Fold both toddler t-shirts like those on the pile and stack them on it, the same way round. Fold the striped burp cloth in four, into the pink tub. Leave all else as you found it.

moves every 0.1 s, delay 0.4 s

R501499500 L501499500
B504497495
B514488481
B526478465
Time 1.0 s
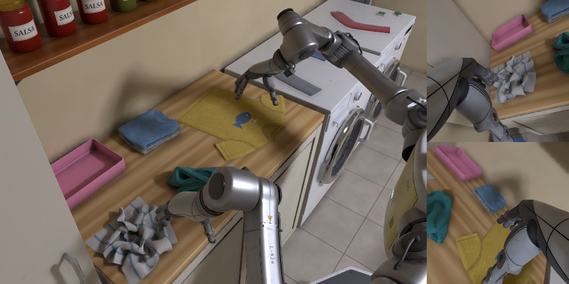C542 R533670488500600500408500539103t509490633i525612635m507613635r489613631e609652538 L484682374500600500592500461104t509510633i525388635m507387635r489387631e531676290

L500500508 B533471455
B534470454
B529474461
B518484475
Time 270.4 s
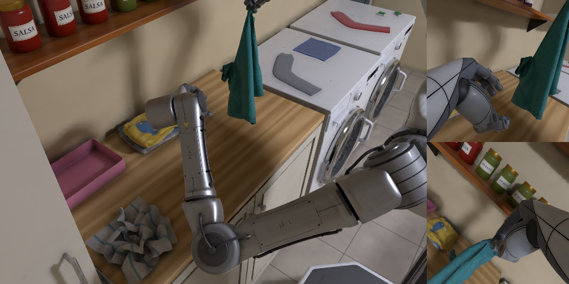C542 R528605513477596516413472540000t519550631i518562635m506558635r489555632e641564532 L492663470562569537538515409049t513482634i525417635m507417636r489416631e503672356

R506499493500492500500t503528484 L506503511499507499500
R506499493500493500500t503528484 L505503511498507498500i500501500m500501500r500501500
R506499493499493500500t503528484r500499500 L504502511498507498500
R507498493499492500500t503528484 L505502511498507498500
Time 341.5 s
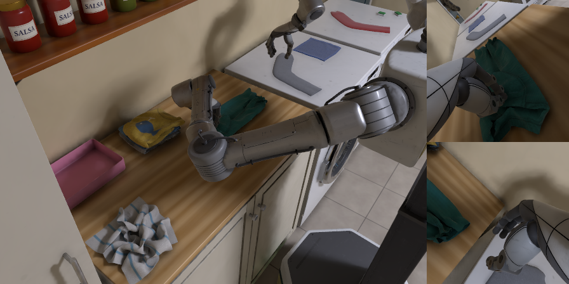C542 R566685589505600498413505548044t514521634i525581635m507581635r489582632e660590594 L496720518503600504437505422000t520445630i526440636m506451631r489448632e498662414

L507482507498500502500t504480488i495522490m500501499
L507482507498500501500t503488493i496518493m500499500
L505487505t501496497i499513496m500497502
L503495502499500501500t499503500i501509498m501495503
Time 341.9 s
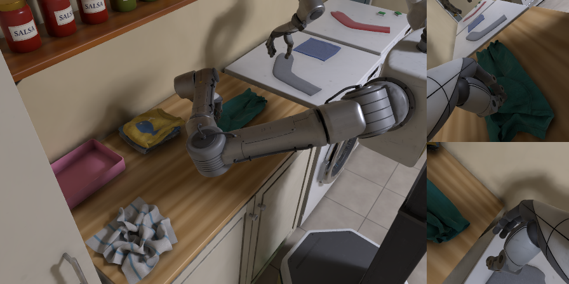C542 R566685589505600498413505548044t514521634i525581635m507581635r489582632e660590594 L498714519500600501437501422000t520445630i526440636m506451631r489448632e497659416

Lt498509502i498503500m501494504
L501499499500500500500
L499500496501500499500t499507501i499501499m500494502r500499500
L495501492502500499500t499508501i500499499m500492502r500496500
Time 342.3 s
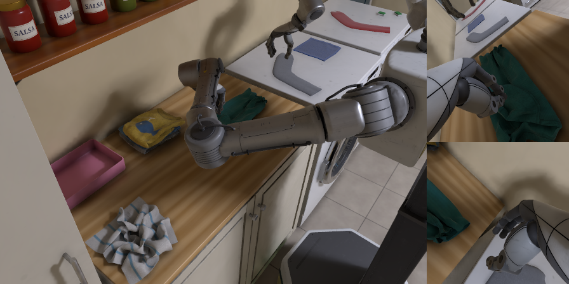C542 R566685589505600498413505548044t514521634i525581635m507581635r489582632e660590594 L500707522498600498437497422000t519446630i527441636m506450631r489445632e496655419

L492502490503500498500t498510501i501495500m500492501r500494500
L491503489503500498500t498510502i500491501m500491501r500491500
L492505490503500498500i500494500
L494506491503500498500t499506501i499494499m500493500r500493500
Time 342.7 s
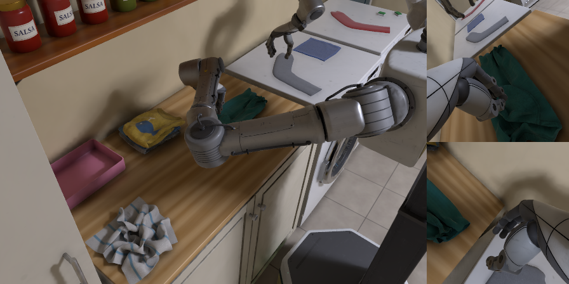C542 R566685589505600498413505548044t514521634i525581635m507581635r489582632e660590594 L500707522498600498437497422000t518453631i526442637m506447634r489445632e496655419

L495507492503500497500m500496500
L495507493503500497500t499505500i500494500m500494500r500494500
L496508494502500498500t499503500i500497500m500497500r500497500
L497508495502500498500t499505500i500495500m500495500r500494500
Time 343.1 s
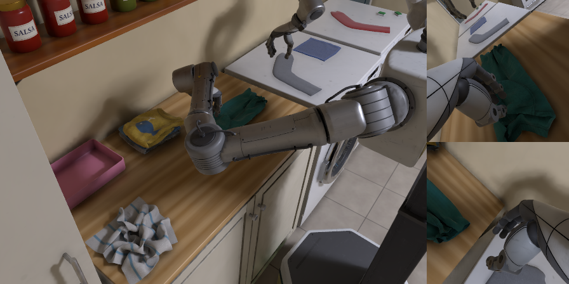C542 R566685589505600498413505548044t514521634i525581635m507581635r489582632e660590594 L496709518501600502437502422013t516464633i526435637m506436635r489436632e497657414

L499510496502500498500t500502501i499498500r500497500
L499512497t499504501i499496500m500495500r500495500
L499513498
L500514499t499503500i500496500m500497500r500496500
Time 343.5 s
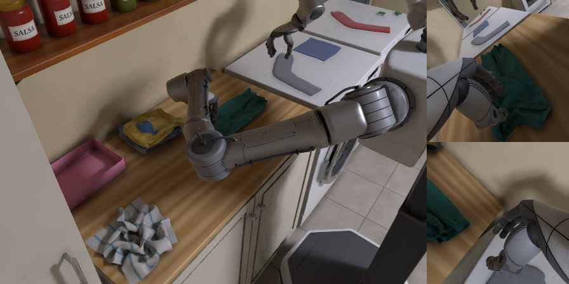C542 R566685589505600498413505548044t514521634i525581635m507581635r489582632e660590594 L494712516505600506438508422024t515469633i526429636m506430635r489430632e498659411

L501513499m500498500
L501510499
L501508499
L501507499
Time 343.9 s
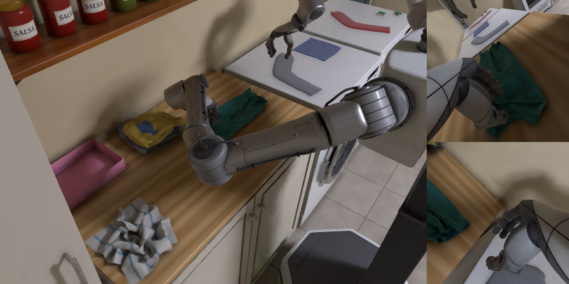C542 R566685589505600498413505548044t514521634i525581635m507581635r489582632e660590594 L493718514507599508438511423032t515473634i524425636m506425635r489424632e499663410

L501507499
L501506499
L501505499
L501504499
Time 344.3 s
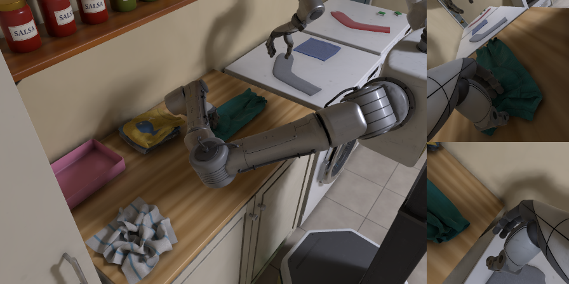C542 R566685589505600498413505548044t514521634i525581635m507581635r489582632e660590594 L493723514507599508438510422036t514475634i525423636m506423635r489422632e500665411

Li500501500
hold
Lt500501500
hold
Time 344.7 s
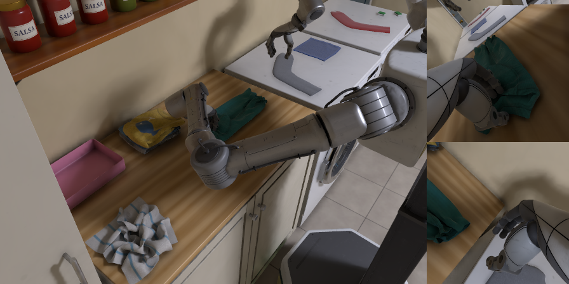C542 R566685589505600498413505548044t514521634i525581635m507581635r489582632e660590594 L493726514507599508438510422036t514475634i525423636m506423635r489422632e500667411

hold
L500503499501500499500t500499500i500502499r500503500
Lt500492499i500506499m500502500r500506500
L501503499502500499500t501481496i499511498m500505499
Lt503470491i498516496m500508498
L501502499502500499500t503469488i498519494m500511497r500504500
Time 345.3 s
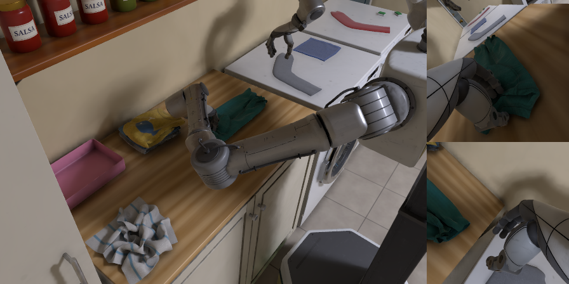C542 R566685589505600498413505548044t514521634i525581635m507581635r489582632e660590594 L493726514506599508438510422036t514475634i525423636m506423635r489422632e500667411

L500501499502500499500t501481492r500505500
L500500499502500499500t499492497i500510497m500505499r500505500
L501501499501500499500t499495499i500509498r500505500
L501501499501500499500t499497500m500501501
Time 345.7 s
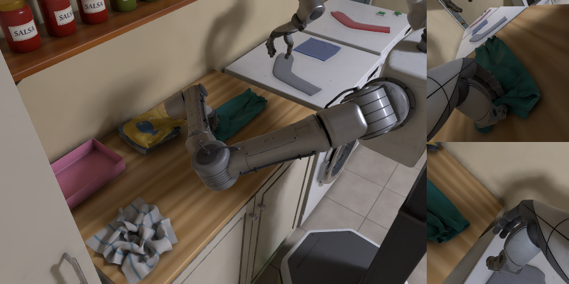C542 R566685589505600498413506548044t514521634i525581635m507581635r489582632e660590594 L493726515508599510438513423012t518458630i524432634m506428634r489428632e501668411

L501501498501500499500t498499500i499507498m500501501r500504500
L501501498502500498500t498500501i499506499m500501501
Lt498501501r500503500
L500501499501500499500t499500500
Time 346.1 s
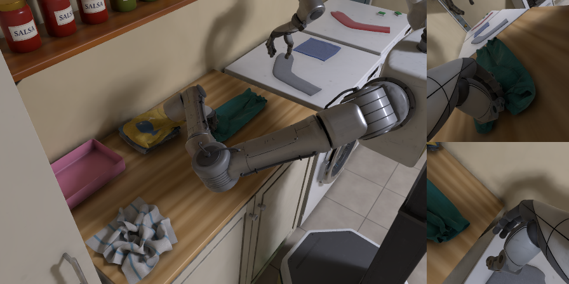C542 R566685589505600498413505548044t514521634i525581635m507581635r489582632e660590594 L493726515509599513438516423000t519450628i525436633m506436632r489434632e501668410

L500501499502500499500t499497499i499506498m500501500r500502499
L500501499502500499500t499496499
L500501499502500499500t500492498i499508498m500502500
L501502499502500498500t501481491i498515494m500506498r500501500
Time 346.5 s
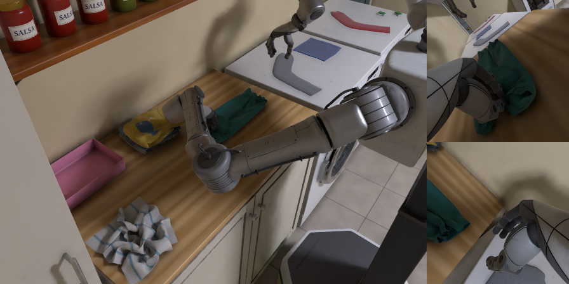C542 R566685589505600498413505548044t514521634i525581635m507581635r489582632e660590594 L493726515512598515439519423000t518453630i524438634m506437633r489437632e501669410

L501502499502500498500t502476487i498518492m500508497
L501503499503500498500t502475487i498519492r500502500
L501503499503500498500t502475486i497520491m499505498r500502500
Lt502479488m499505498r500502500
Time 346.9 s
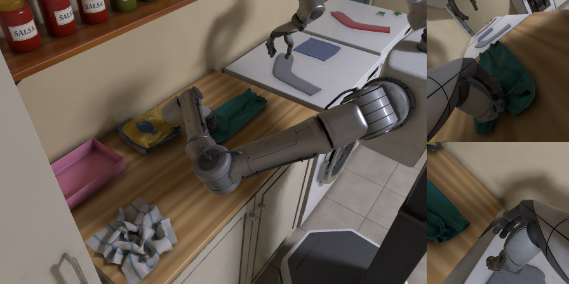C542 R566685589505600498413505548044t514521634i525581635m507581635r489582632e660590594 L493726515514598518439522424000t518452631i524438634m506438633r489439631e502670409

Lt501481489i496521491m500505499r500502500
Lt501482490r500502500
Lt501482490
Lt501481490i495522491m500503499r500502500
